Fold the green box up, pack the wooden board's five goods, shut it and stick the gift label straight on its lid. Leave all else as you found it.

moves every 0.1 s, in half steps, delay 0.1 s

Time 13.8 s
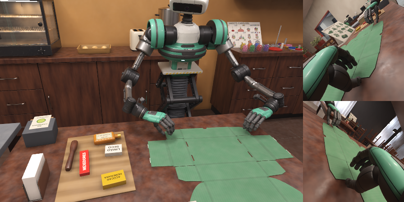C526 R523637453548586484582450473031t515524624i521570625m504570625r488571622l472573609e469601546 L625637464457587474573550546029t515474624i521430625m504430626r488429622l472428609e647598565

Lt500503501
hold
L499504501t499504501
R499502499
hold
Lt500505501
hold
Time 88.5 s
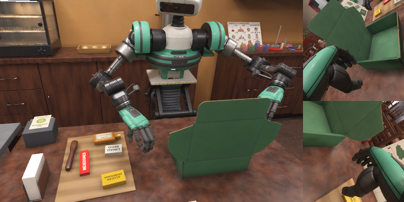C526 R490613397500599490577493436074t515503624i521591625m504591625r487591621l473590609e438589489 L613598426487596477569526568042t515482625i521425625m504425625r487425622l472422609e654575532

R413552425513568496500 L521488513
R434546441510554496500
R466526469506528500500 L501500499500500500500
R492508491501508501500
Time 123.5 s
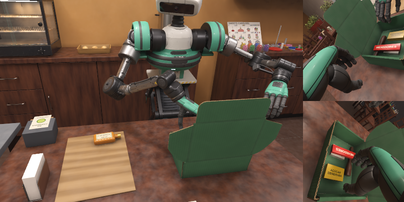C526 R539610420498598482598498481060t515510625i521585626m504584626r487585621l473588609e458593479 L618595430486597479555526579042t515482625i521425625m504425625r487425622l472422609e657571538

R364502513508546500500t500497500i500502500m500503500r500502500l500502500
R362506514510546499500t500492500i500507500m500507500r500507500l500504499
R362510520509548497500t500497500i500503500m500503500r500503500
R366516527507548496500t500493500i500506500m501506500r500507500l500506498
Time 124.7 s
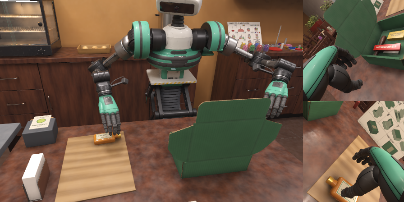C526 R462621437500600498543498410082t515498625i521595626m504595626r487596621l472596606e424587538 L618595430486597479555526579042t515482625i521425625m504425625r487425622l472422609e657571538

R463510510
R490504501503502503500
hold
R499500501
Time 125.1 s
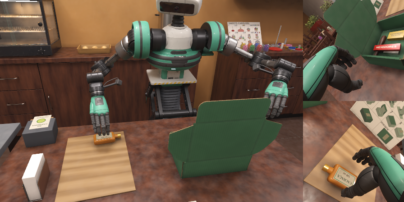C526 R452623441500600500532500405082t515498625i521595626m504595626r487596621l472596606e426588544 L618595430486597479555526579042t515482625i521425625m504425625r487425622l472422609e657571538

hold
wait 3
R500498500
hold
hold
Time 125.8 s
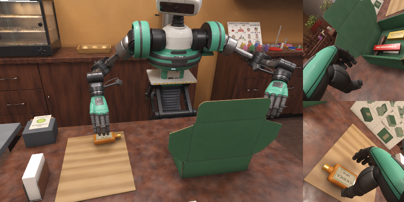C526 R451623441500600500532500405082t515498625i521595626m504595626r487596621l472596606e426588544 L618595430486597479555526579042t515482625i521425625m504425625r487425622l472422609e657571538

hold
R501534501
R501566501
R500576503
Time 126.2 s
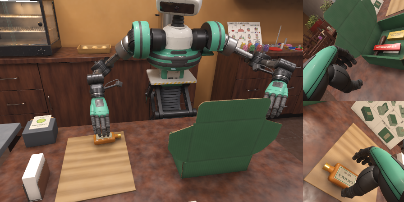C526 R452628441500600501532501405082t515498625i521595626m504595626r487596621l472596606e426588544 L618595430486597479555526579042t515482625i521425625m504425625r487425622l472422609e657571538

R500560500t500501500i500499500m500498500r500497500l500498501
R500536500t500507500i500494500m500492500r500491500l501493503
R500514500t500511500i500490500m500489500r500487500l501489503
Rt500510500i500490500m500488500r500488500l500489502
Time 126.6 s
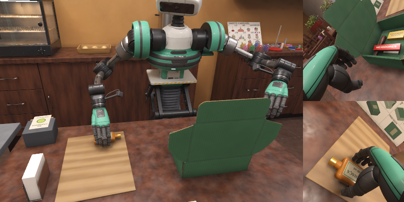C526 R452638441500600500532500405074t515502625i521591626m504590626r487590621l473592608e429591546 L618595430486597479555526579042t515482625i521425625m504425625r487425622l472422609e657571538

Rt500510500i500491500m500495500r500495500l500495500
Rt500502500i500497500m500496500r500497500l500497500
Rt500497500i500497500m499499500
R500494500t500504499i500499499m500497499r500495500l500496500
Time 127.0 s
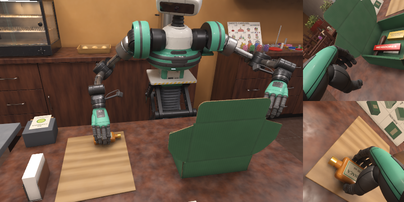C526 R452638441500600500532500405059t515509625i521583626m504582626r487582621l473583609e429591546 L618595430486597479555526579042t515482625i521425625m504425625r487425622l472422609e657571538

R500472500t501512499i500495499m500496499
R500448500t501518498i500493499m500495499
R500432500i500492500r501498500
R500434500t500518498i500489499m500492499r501497500l500497500
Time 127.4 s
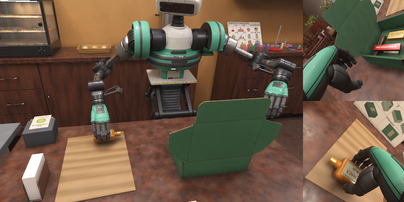C526 R452632441500600500532500405056t516511624i521582625m504581625r487580622l473580609e428590546 L618595430486597479555526579042t515482625i521425625m504425625r487425622l472422609e657571538

R501456501t500516498
Rt499515499i500490499m500493499
R500496500t499514499i500492499m500494499
Rt499513499i500493499m500495499
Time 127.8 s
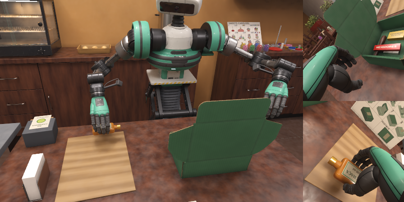C526 R452624441500600500532500405055t516510624i521580625m504580625r488579622l473577609e426588545 L618595430486597479555526579042t515482625i521425625m504425625r487425622l472422609e657571538

Rt499513499i500494499
Rt500512499i500495500m500496499
R526492492500490500500t500511499r500498499
R573480475500470500500
